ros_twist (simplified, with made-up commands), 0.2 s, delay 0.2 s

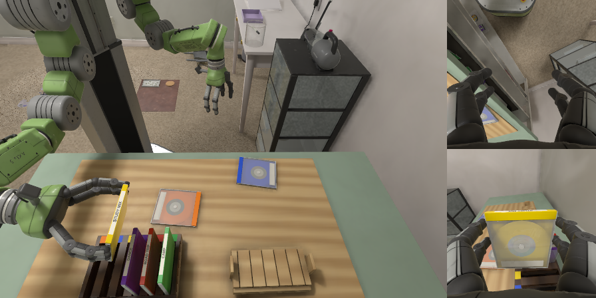R 500 -463 227, 83 46 -30, 47 -88 -6, 111, tips 18 -64 147, 18 63 146, -18 63 146, -18 -64 146. L 423 119 102, 10 1 -99, 0 100 1, 100, tips 18 59 147, 18 -58 147, -18 -59 147, -18 59 147. Base. Camera 770 -545 662, -29 60 -75, 88 47 4

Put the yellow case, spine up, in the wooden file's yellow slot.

right_twist: {linear: {x: 0.016, y: -0.072, z: -0.122}, angular: {x: 0.22, y: -0.38, z: 0.01}}
right_gripper: {position: 0.096}
right_thumb: {thumb_x: 0.000, thumb_y: 0.000, thumb_z: 0.000}
right_index: {index_x: 0.000, index_y: 0.000, index_z: 0.000}
right_middle: {middle_x: 0.000, middle_y: 0.000, middle_z: 0.000}
right_ring: {ring_x: 0.000, ring_y: 0.000, ring_z: 0.000}
left_twist: {linear: {x: 0.001, y: -0.002, z: -0.001}, angular: {x: 0.00, y: 0.00, z: 0.00}}
left_gripper: {position: 0.101}
left_thumb: {thumb_x: 0.000, thumb_y: 0.000, thumb_z: 0.000}
left_index: {index_x: 0.000, index_y: 0.000, index_z: 0.000}
left_middle: {middle_x: 0.000, middle_y: 0.000, middle_z: 0.000}
left_ring: {ring_x: 0.000, ring_y: 0.000, ring_z: 0.000}
cmd_vel: {linear: {x: 0.000, y: 0.000}, angular: {z: 0.00}}
